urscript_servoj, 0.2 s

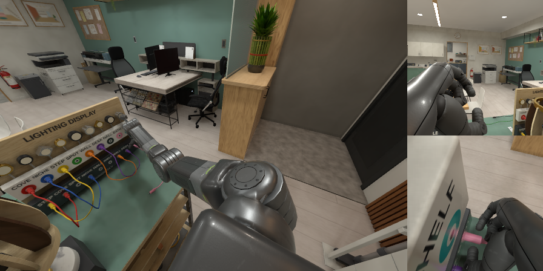R joints 58 12 10 38 -11 -72 92, 686 -403 58, 47 36 -81, -3 -91 -42, 16, tips 16 25 107, 17 68 107, 7 44 67, -10 42 59, -22 40 53. L joints 25 46 63 118 99 -97 28, 290 417 473, 50 -71 -49, -78 -13 -61, 10, tips 17 -29 107, 18 -64 108, 6 -43 74, -10 -40 66, -21 -39 60. Torso joints 373. Base. Head -61 38. Camera 35 -74 618, 38 -69 -61, -87 -49 0
servoj([1.0092, 0.2125, 0.1674, 0.6603, -0.1885, -1.2539, 1.5985]) # right
rq_move(214) # right
set_thumb([0.016, 0.025, 0.107]) # right
set_index([0.017, 0.068, 0.107]) # right
set_middle([0.007, 0.044, 0.067]) # right
set_ring([-0.010, 0.042, 0.059]) # right
set_little([-0.022, 0.040, 0.053]) # right
servoj([0.4344, 0.8006, 1.0911, 2.0625, 1.7363, -1.6919, 0.4914]) # left
rq_move(229) # left
set_thumb([0.017, -0.029, 0.107]) # left
set_index([0.018, -0.064, 0.108]) # left
set_middle([0.006, -0.043, 0.074]) # left
set_ring([-0.010, -0.040, 0.066]) # left
set_little([-0.021, -0.039, 0.060]) # left
set_torso([0.373])
set_base([0.000, 0.000, 0.0000])
set_head([-1.0629, 0.6598])

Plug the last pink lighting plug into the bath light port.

rq_move(213) # right
set_thumb([0.017, 0.026, 0.106]) # right
set_index([0.017, 0.069, 0.107]) # right
set_middle([0.006, 0.044, 0.073]) # right
set_ring([-0.010, 0.041, 0.063]) # right
set_little([-0.021, 0.040, 0.057]) # right
set_index([0.017, -0.064, 0.108]) # left
set_middle([0.006, -0.044, 0.074]) # left
set_base([0.000, 0.000, 0.0001])
